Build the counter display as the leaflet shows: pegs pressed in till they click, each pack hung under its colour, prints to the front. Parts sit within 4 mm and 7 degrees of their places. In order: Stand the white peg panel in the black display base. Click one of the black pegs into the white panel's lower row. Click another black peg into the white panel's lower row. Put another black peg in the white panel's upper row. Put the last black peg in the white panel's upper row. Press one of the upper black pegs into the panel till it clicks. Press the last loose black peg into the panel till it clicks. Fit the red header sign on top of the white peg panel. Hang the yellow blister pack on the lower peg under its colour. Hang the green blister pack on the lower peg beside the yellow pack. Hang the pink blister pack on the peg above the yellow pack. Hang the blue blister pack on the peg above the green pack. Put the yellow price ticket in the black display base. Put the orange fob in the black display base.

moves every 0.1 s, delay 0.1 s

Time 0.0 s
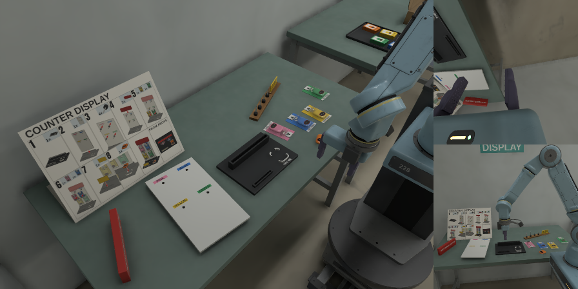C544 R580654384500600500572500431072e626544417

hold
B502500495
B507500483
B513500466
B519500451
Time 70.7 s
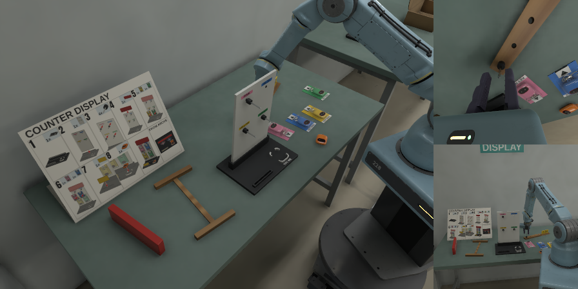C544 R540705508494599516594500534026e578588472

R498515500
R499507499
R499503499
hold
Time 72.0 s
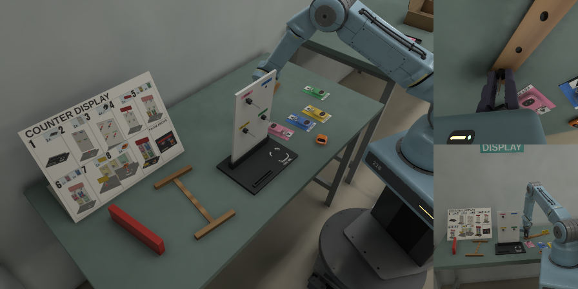C544 R539711508493598516594501534015e576592472

hold
hold
R500491500
R501482500501501501500
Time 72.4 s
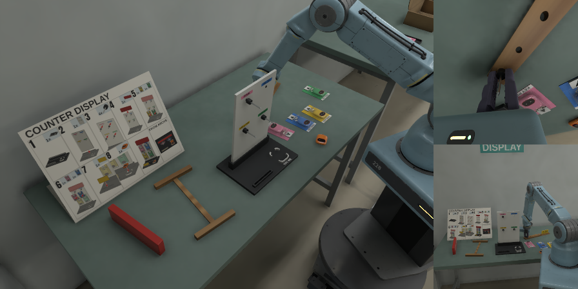C544 R539711508493598516594501534014e577590472

R501477500503504504500
R502477500506507508500
R506478498509509511500
R511479496510510512500
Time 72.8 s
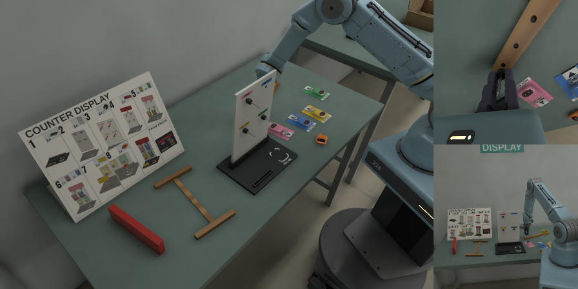C544 R540701508486596523596507527014e579581465

R515481494510510512500
R519483493511510512500
R521485490511510512500e495489469
R523486487512510512500e495492471
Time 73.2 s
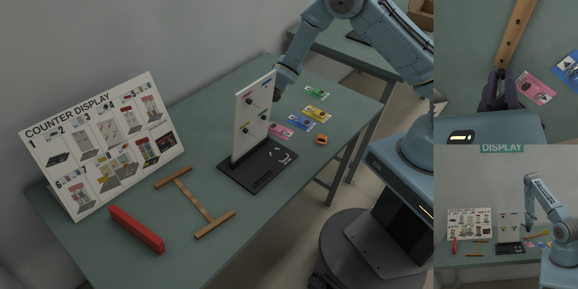C544 R547693505474588540596522514014e578574453

R523488485512510512500e493496472
R522490483512509512500
R519491480513508512500
R517491477513508512500
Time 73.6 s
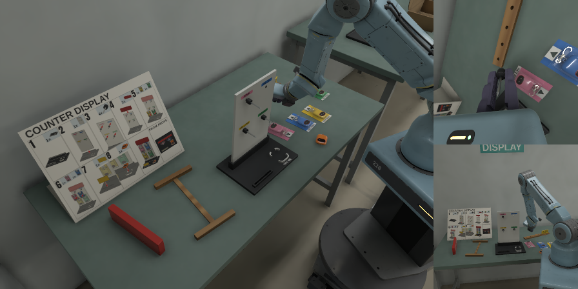C544 R557688498465573558592539506014e575573441

R510491474513507512500
R503490471513506512500
R495487468514505513500e485516451
R489482465514504514500
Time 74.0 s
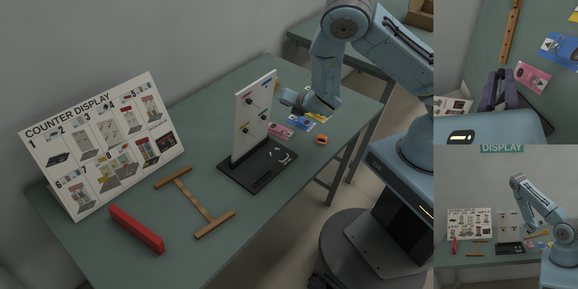C544 R561683487460554574584555506014e569579423

R484477463513503514500
R479472461513501514500
R477467460512499515500
R478463462511498516500e518494451
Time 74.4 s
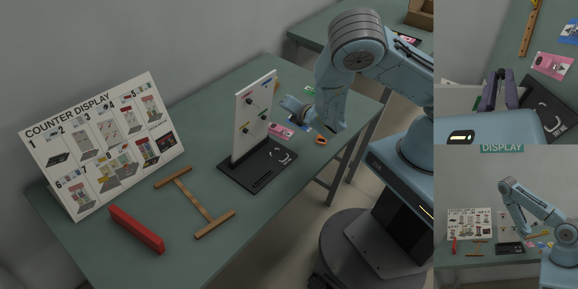C544 R555672471453529583570569515014e572580397

R481461466511497516500e520492460
R484461471510496516500
R485464478508495517500
R485471487507493517500
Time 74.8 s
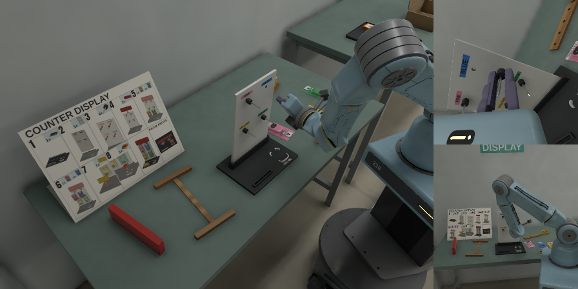C544 R548655457445505584551581528014e580577383

R484483500505494512500
R484494508502496507500
R489499507
R496500502500499501500
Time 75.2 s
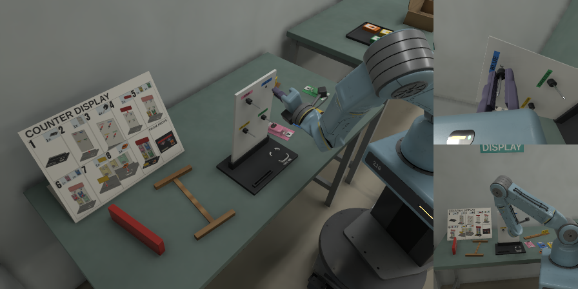C544 R542648457440491580535586536014e579579381

hold
hold
R497501503499500499500
R495501507498500498500
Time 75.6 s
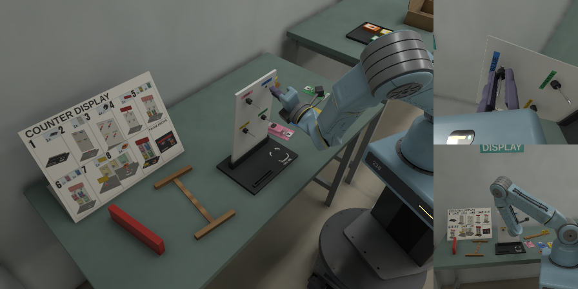C544 R542648457440491579535586536014e579579382

R495500507
R496500505e497498509
R495500504
R494500506499500500500
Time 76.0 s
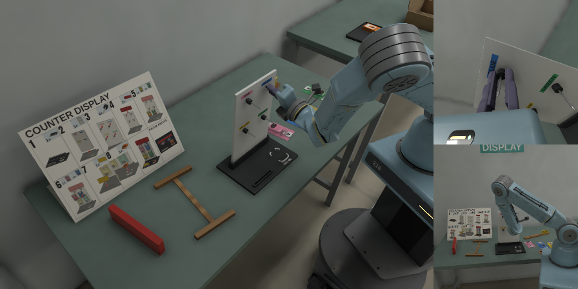C544 R540648460440493580536586535014e578578386

R495500505493502501500
R496501504486505502500
R496501504484504505500
R496501504487501509500e505488515
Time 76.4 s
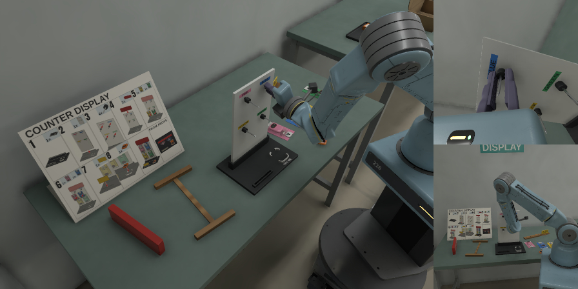C544 R538648461443502582535591522014e581571391

R495502504495498517500e490510507
R495503505501496525500e478532492
R496503504499497523500e482528491
R496502503492499515500e495507501
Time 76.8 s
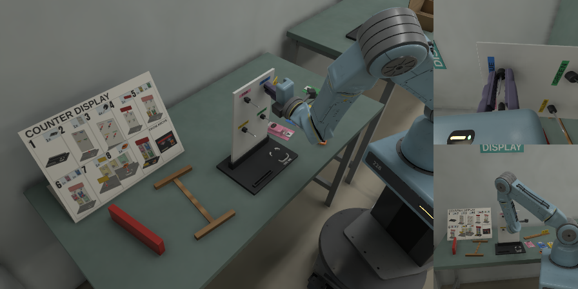C544 R537649461441491580508598517014e575579389

R496501504485500507500
R496501504483500500500
R497501504487500499500
R497501504494500501500
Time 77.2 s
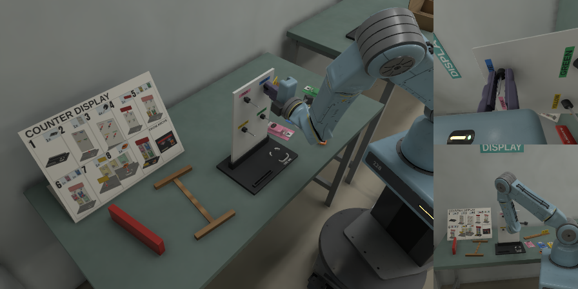C544 R537648461441502581500600498014e580571394

R497502504498501502500
hold
hold
R499501503
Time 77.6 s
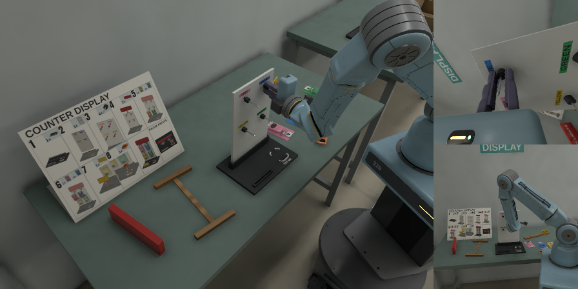C544 R537648461441502581497600496014e580571394

R500501502
R500501501
R500500501
R500500501
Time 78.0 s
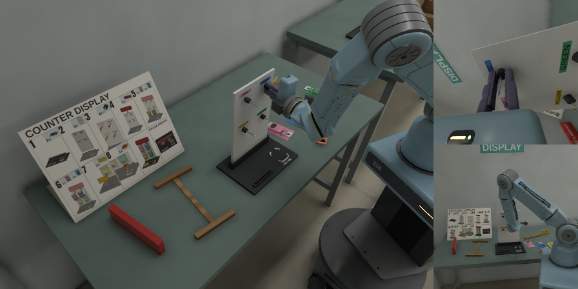C544 R537648461441502581497600495014e580571394

R501500500
hold
R501500500500500500512
R501500499
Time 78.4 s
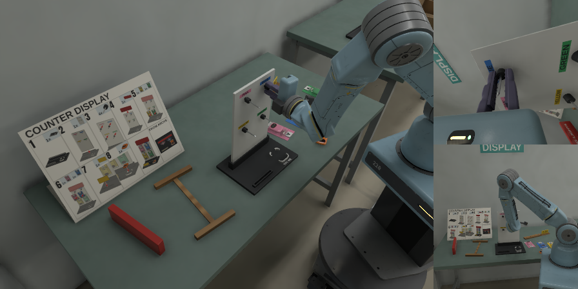C544 R537648461441503581498600495014e580571394

R501501497501500500500
R501501497
hold
hold
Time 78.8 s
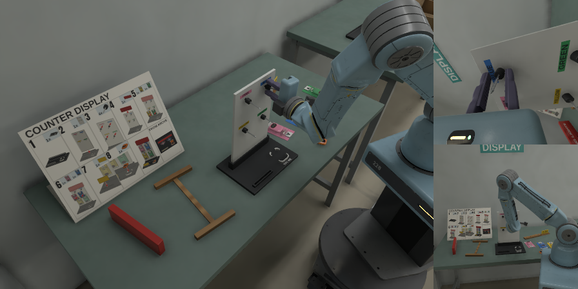C544 R538649460441502581498600496026e580571392

hold
hold
hold
R506500494
